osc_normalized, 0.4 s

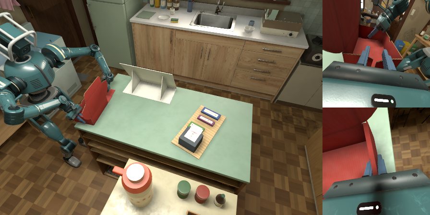R 437 -77 888, 55 7 -83, 11 -99 -1, 10. L 402 138 935, -1 -99 -14, -100 1 0, 36. Base. Camera 1269 -648 1945, -26 62 -74, 93 37 -1

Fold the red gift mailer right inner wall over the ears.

[0.002, -0.002, -0.017, 0.000, 0.000, 0.000, 0.85, 0.000, 0.000, 0.000, 0.000, 0.000, 0.000, 0.33, 0.000, 0.000, 0.000]
